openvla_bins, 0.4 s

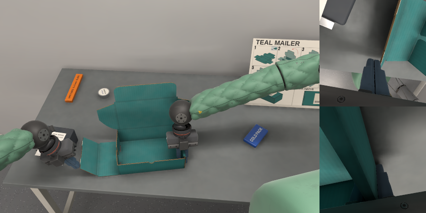R 87 205 1056, 5 88 46, 99 -9 6, 14. L -305 212 994, 39 60 70, 91 -35 -22, 0. Base. Camera 933, -1 -68 -73

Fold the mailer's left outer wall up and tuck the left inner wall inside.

128 129 129 128 128 128 31 152 121 123 130 143 116 12 128 128 128
